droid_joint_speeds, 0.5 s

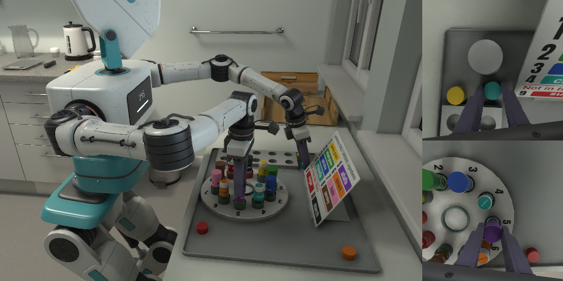R joints 100 28 -96 99 -82 87 -100, 451 -92 86, 0 0 -100, -18 -98 0, 32. L joints 95 20 -110 58 -89 66 -130, 672 186 22, 28 5 -96, 18 -98 0, 32. Torso joints 256. Base. Camera 490 -912 642, -13 89 -44, 99 14 -1

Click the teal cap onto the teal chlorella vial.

[0.04, 0.01, 0.03, -0.02, 0.05, 0.05, -0.03, 0.63, 0.08, 0.00, -0.05, 0.02, 0.07, 0.02, -0.01, 1.00, 0.000, 0.000, 0.000, 0.000]
